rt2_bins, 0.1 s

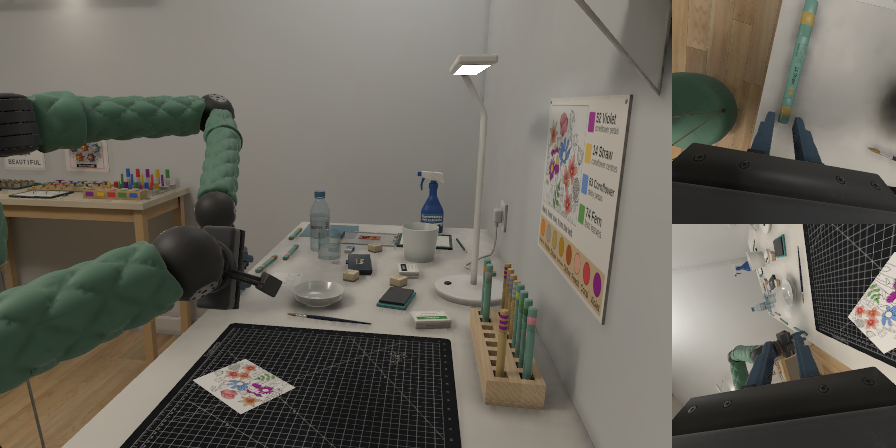R 711 -5 202, -2 94 -35, 1 -35 -94, 28. L 542 315 28, -1 17 -98, 100 6 0, 26. Base. Camera 997 -750 457, -18 96 -22, 98 19 0

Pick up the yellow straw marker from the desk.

0 128 128 128 128 128 128 189 128 128 125 128 128 128 196 128 128 128
